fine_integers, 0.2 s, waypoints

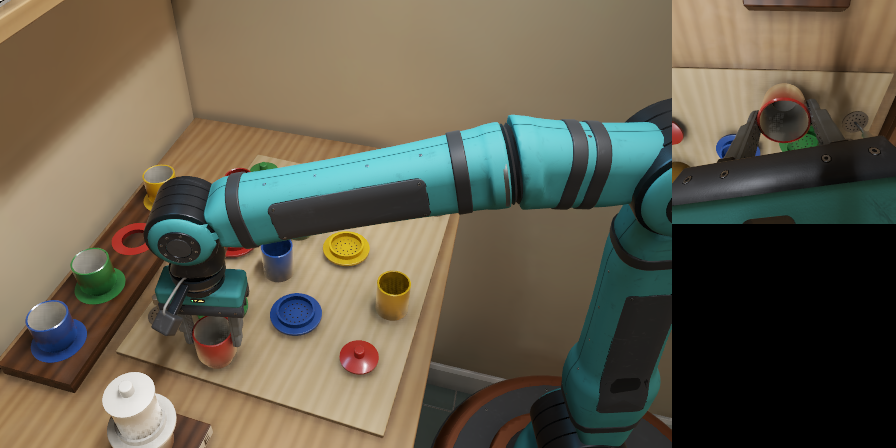R 559 331 64, 0 0 -100, 87 50 0, 57. Camera 125 653 768, 41 -60 -69, -83 -56 0
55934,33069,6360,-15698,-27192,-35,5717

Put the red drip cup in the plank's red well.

56199,32916,8218,-15695,-27189,-13,5117
